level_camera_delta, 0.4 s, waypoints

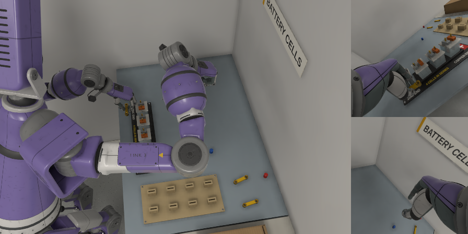R 58 841 726, 0 100 1, 90 0 43, 19, tips 16 23 125, 15 70 125, 6 43 74, -10 40 66. L -248 1087 822, 0 100 0, -100 0 -6, 7, tips 15 -34 124, 23 -57 125, 7 -56 125, -10 -43 56. Base. Camera 1179, -3 82 58, 100 4 0

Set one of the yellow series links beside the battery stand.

R500500500499500499499t500500500i500500500m500500499r500501499 L506500490500500500493t501486495i499506498m499508496r500500500 B500500500
